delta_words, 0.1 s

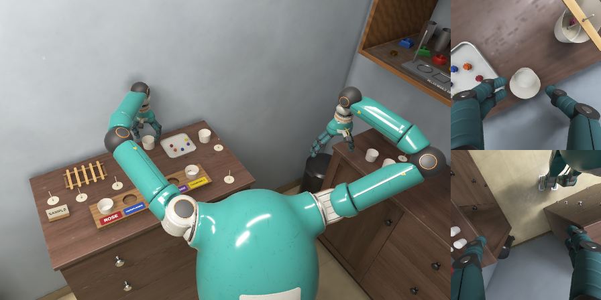R 426 890 952, 0 100 0, -99 0 -15, 126, tips 0 -75 146, 12 74 147, -12 74 147. L -304 1038 1169, 0 100 -1, -100 0 6, 63, tips 0 41 146, 12 -39 147, -12 -39 147. Base. Camera 1099, 2 69 73, 100 -4 0

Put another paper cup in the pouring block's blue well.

R right 0 L down 16 tipaway 0 close 6t500497500i500502500m500503500 B500500500
